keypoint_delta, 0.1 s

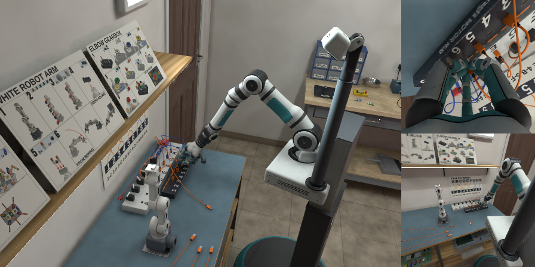R -41 1202 1614, -58 82 2, -77 -55 32, 15, tips 0 -13 145, 10 -3 144, 13 11 146, -13 10 146, -10 -3 144. Base. Camera 1289, 3 53 85, 100 -5 0

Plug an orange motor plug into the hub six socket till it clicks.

R498508498489492505511508496t500499500i502499501m494500499r506499498l499500501
